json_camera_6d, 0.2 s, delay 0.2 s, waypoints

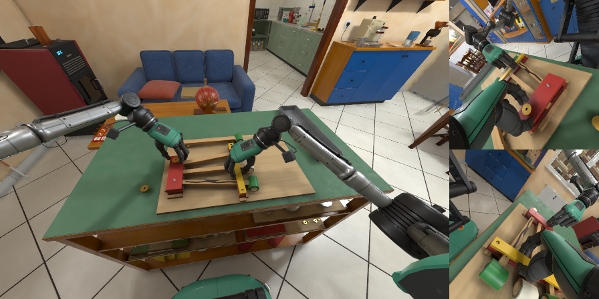R 49 81 531, -7 71 70, -99 5 -15, 18, tips 15 31 124, 23 63 125, 6 64 125, -10 43 56, -22 42 51. L -183 33 548, 2 71 70, -97 -15 17, 36, tips 15 -21 124, 24 -72 125, 6 -72 125, -10 -40 66, -22 -39 60. Base. Head -8 37. Camera 484, 2 -71 -71
{"right": {"position": [0.049, 0.081, 0.531], "rotation": [0.146, 0.701, -0.698, -0.987, 0.053, -0.153], "gripper": 0.018, "thumb": [0.015, 0.031, 0.124], "index": [0.023, 0.063, 0.125], "middle": [0.006, 0.064, 0.125], "ring": [-0.010, 0.043, 0.056], "little": [-0.022, 0.042, 0.051]}, "left": {"position": [-0.183, 0.033, 0.548], "rotation": [-0.226, 0.685, -0.692, -0.974, -0.146, 0.174], "gripper": 0.036, "thumb": [0.015, -0.021, 0.124], "index": [0.024, -0.072, 0.125], "middle": [0.006, -0.072, 0.125], "ring": [-0.010, -0.040, 0.066], "little": [-0.022, -0.039, 0.060]}, "base": [0.000, 0.000, 0.000], "head": [-0.142, 0.645]}

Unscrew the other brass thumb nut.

{"right": {"position": [0.049, 0.082, 0.531], "rotation": [0.140, 0.704, -0.697, -0.987, 0.044, -0.154], "gripper": 0.003, "thumb": [0.015, 0.043, 0.120], "index": [0.022, 0.057, 0.123], "middle": [0.006, 0.059, 0.124], "ring": [-0.010, 0.043, 0.056], "little": [-0.021, 0.042, 0.051]}, "left": {"position": [-0.182, 0.033, 0.549], "rotation": [-0.677, 0.509, -0.532, -0.736, -0.464, 0.493], "gripper": 0.035, "thumb": [0.015, -0.021, 0.124], "index": [0.024, -0.072, 0.125], "middle": [0.006, -0.072, 0.125], "ring": [-0.010, -0.041, 0.065], "little": [-0.021, -0.039, 0.059]}, "base": [0.000, 0.000, 0.000], "head": [-0.158, 0.653]}
